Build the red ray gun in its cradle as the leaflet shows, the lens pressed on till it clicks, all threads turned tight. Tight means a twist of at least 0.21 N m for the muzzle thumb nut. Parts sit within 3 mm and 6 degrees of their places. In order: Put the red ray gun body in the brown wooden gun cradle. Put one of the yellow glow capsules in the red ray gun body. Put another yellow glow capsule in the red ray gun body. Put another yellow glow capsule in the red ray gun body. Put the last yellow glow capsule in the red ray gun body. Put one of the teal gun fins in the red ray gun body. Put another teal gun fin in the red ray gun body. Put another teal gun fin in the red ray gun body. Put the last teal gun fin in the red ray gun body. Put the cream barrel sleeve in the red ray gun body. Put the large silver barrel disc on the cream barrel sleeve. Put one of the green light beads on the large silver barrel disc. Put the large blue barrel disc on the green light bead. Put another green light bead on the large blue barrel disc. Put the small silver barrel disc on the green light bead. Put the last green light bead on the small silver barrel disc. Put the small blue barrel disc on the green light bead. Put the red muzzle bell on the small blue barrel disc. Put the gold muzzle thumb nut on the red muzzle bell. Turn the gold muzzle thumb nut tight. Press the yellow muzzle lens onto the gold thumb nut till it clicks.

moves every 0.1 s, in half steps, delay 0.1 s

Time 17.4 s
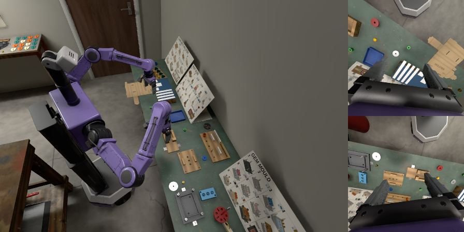C551 R490718390500600500436500577094e459702323 L462734501500600500437500577094e381658495

hold
L491502506
L476508515
L450516534499500502500
L424526552
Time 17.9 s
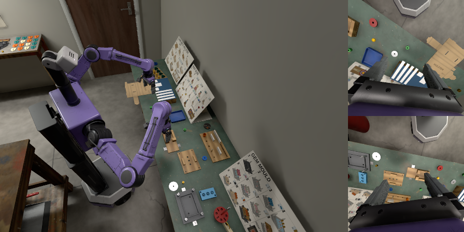C551 R490718390500600500436500577094e459702323 L459735503500600500437500577094e379657495

L406532564498500503500
L396536568498500503500
L395536569498500503500
L395536569498500503500e430488550
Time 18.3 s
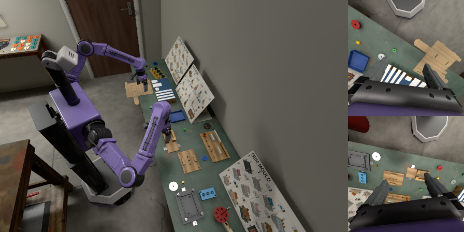C551 R490718390500600500436500577094e459702323 L442741515499600499437500577094e369652502

L396536568498500503500
L396538568498500503500
L395536569498500503500
L395536569497500505500
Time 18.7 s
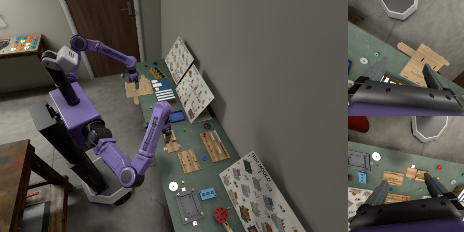C551 R490718390500600500436500577094e459702323 L423748528497600497437500578094e356650511

L395536569e437510537
L396538568499500504500e435514536
L395536569499500504500
L395536569
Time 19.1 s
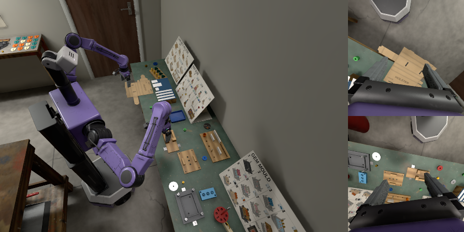C551 R490718390500600500436500577094e459702323 L404755541495600496437500578094e343652518

L397536570498498503500
L398536569498500503500
L414530560499500504500e451524522
L433522546499500504500
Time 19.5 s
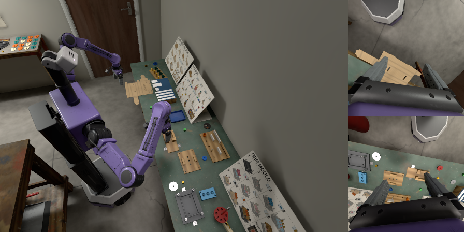C551 R490718390500600500436500577094e459702323 L385762553494600494437501578094e332655523

L459514528
hold
hold
hold
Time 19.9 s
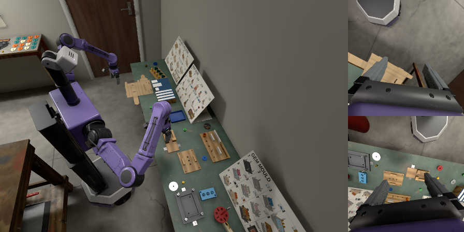C551 R490717390500600500436500577094e459702323 L378765558492599493437500578094e326658525

hold
hold
B502500496
B508500486
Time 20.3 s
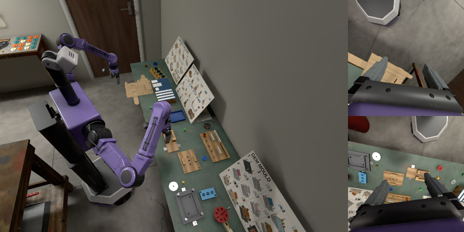C551 R490718390500600500436500577094e459702323 L378765558492599494437500578094e327658525

B517500473
R504502501 B525499459
L508502503 B532498447
R504502498 B537498437
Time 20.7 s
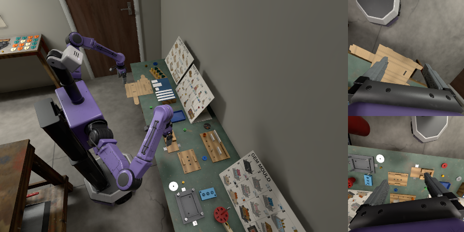C551 R493717383500600500444500583094e458702320 L397765561492600494444500583094e340658531

L504500498 B542497432
B545497426
B547497424
L503500499 B546497425
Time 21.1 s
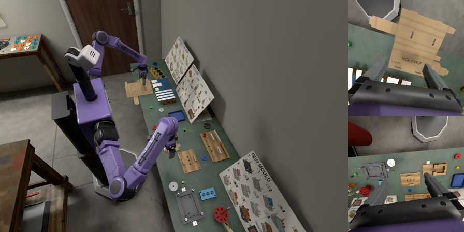C551 R499717364500600500462500593094e451703311 L443765559491599496463500593094e379658542

B544497427
B540497433
B536498442
B530498453
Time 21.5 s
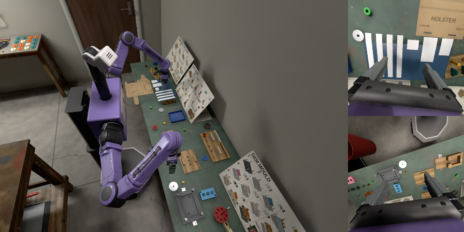C551 R502718345500600500483500598094e443703303 L488765547490599498483500599094e422658544

L496498502 B522499464
R498498503 B514499477
R496498502 L493498503 B507499491
R496498502 B511499505
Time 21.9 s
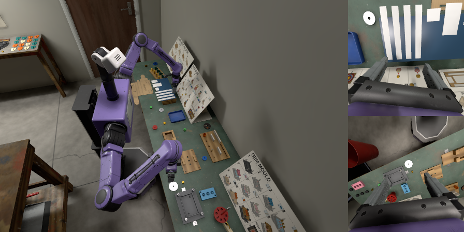C551 R502718337500600500492500600094e438703300 L507765539490599499492500600094e445658541

B524500518
L503502502 B537500528
R518504505 B540501531
L508506503 B534500526
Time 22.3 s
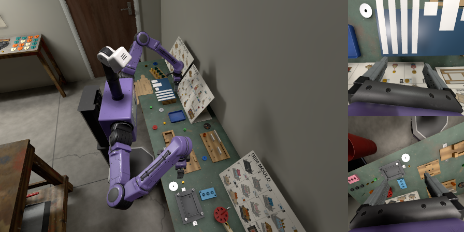C551 R517717343500600500487500599094e452703302 L511764545490600499487500599094e450658544

R496498502 B518500515
hold
hold
R487496494
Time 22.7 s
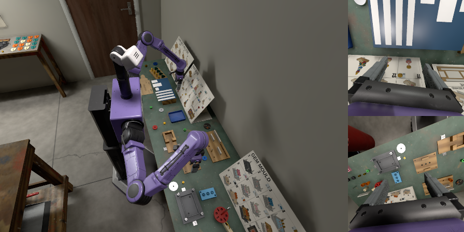C551 R528717349500600500483500598094e469702305 L512764551490600498483500599094e452658547

L506502499
hold
R503500502
hold
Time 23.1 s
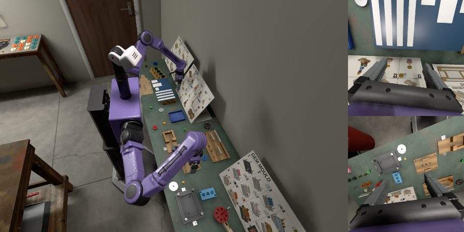C551 R529718348500600500483500599094e468702305 L514765550490599498483500599094e453658547

hold
hold
hold
hold
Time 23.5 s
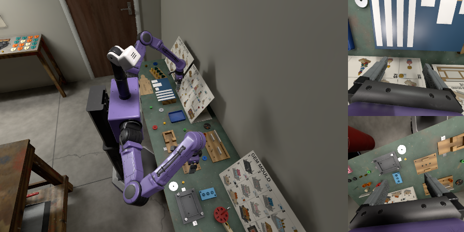C551 R527717348500600500483500599094e468702305 L513764550490599498484500599094e453658547

R507508493498492506500
R518518481497482515500
R538534465491466528500
R556548453486454539500
